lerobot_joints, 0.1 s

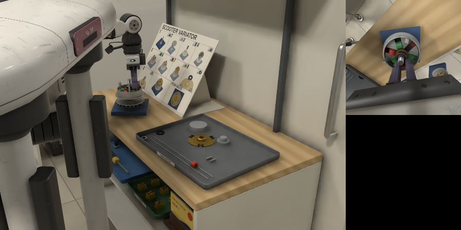R joints -32 101 82 88 79 98 22, 777 -131 100, 0 -1 -100, 98 18 0, 13. Torso joints 563. Base. Camera -541 -381 558, 91 8 -40, 8 -100 -1
{"j1.pos": -31.6, "j2.pos": 100.6, "j3.pos": 81.9, "j4.pos": 88.0, "j5.pos": 79.1, "j6.pos": 97.7, "j7.pos": 21.7, "grip.pos": 12, "t1.pos": 563.2, "forward.pos": 0.0, "left.pos": 0.0, "turn_left.pos": 0.0}

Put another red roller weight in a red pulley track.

{"j1.pos": -31.5, "j2.pos": 100.5, "j3.pos": 81.9, "j4.pos": 88.0, "j5.pos": 79.2, "j6.pos": 97.6, "j7.pos": 21.7, "grip.pos": 21, "t1.pos": 563.2, "forward.pos": 0.0, "left.pos": 0.0, "turn_left.pos": 0.0}
